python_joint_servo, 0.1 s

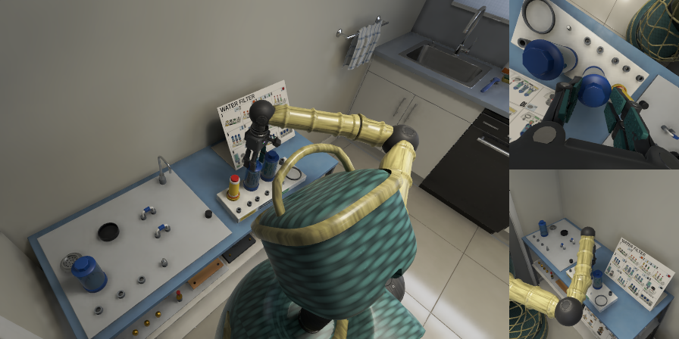R joints 100 57 87 117 98 93 -148, 648 -237 188, 0 0 -100, -48 88 0, 50. Torso joints 553. Camera -1 203 986, 56 -39 -73, -46 -88 11
arm.servo_j([1.745, 0.989, 1.523, 2.046, 1.705, 1.615, -2.585])
arm.gripper.move(0.050)
torso.move(0.553)

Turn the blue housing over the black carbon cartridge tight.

arm.servo_j([1.747, 0.988, 1.521, 2.049, 1.697, 1.613, -2.817])
